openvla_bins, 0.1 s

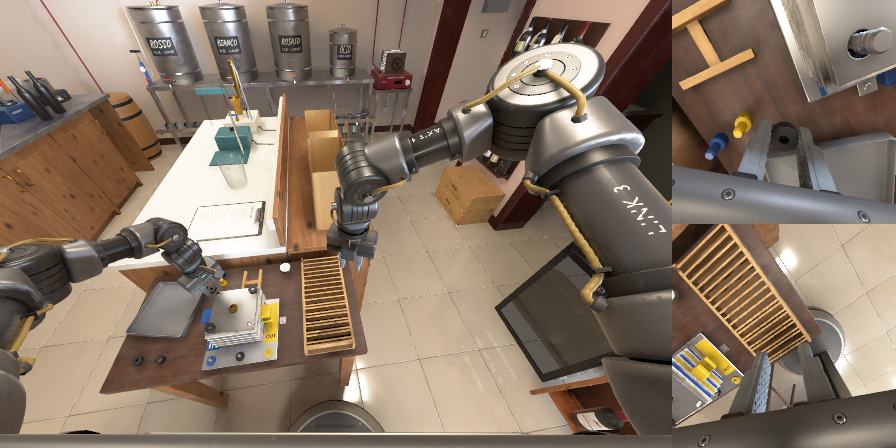R 37 105 587, 0 70 72, 97 19 -18, 30. L -432 226 780, 0 69 72, -48 63 -61, 25. Base. Head 0 46. Camera 1616, 0 -70 -72

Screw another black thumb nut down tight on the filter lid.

128 128 128 128 128 128 69 131 120 117 128 102 101 0 128 128 128 128 128
